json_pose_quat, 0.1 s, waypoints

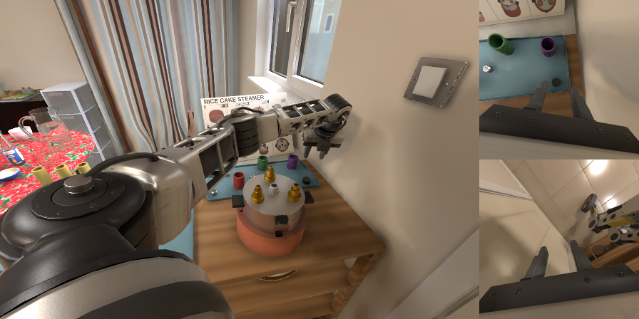R 211 -432 194, 0 0 -100, -66 75 0, 44. L 642 397 139, 26 29 -92, 74 -67 0, 43. Base. Head 55 33. Camera 92 73 490, 48 69 -54, 82 -57 0
{"right": {"position": [0.211, -0.432, 0.194], "rotation": [0.002, 0.353, -0.936, -0.001], "gripper": 0.044}, "left": {"position": [0.642, 0.397, 0.139], "rotation": [0.081, -0.896, -0.396, -0.182], "gripper": 0.043}, "base": [0.000, 0.000, 0.000], "head": [0.959, 0.568]}

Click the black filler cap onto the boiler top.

{"right": {"position": [0.211, -0.431, 0.194], "rotation": [0.004, 0.357, -0.934, 0.000]}, "left": {"position": [0.647, 0.397, 0.111], "rotation": [0.081, -0.897, -0.392, -0.186]}, "head": [0.951, 0.568]}
